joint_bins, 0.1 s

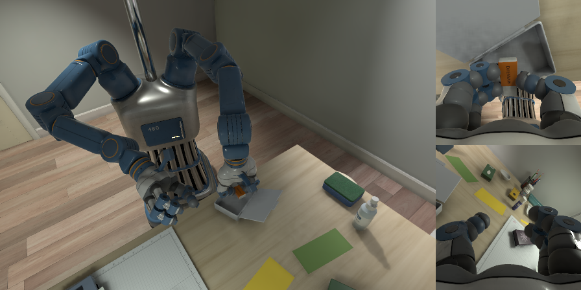R joints 28 85 70 76 38 -17 -75, 745 24 159, 79 55 -26, 59 -59 55, 50, tips 0 -37 116, 15 36 118, -15 35 118. L joints 10 77 39 34 120 -82 -63, 664 184 55, 0 3 -100, 21 -98 -3, 17, tips 0 21 107, 15 -19 109, -15 -19 109. Torso joints 74. Camera 1069 47 608, -73 16 -67, 27 96 -6

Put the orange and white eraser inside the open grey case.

128 128 128 128 128 128 128 111 128 128 128 128 128 128 128 128 128 125 131 128 121 128 126 132 5 128 128 128 128 128 128 128 128 128 128
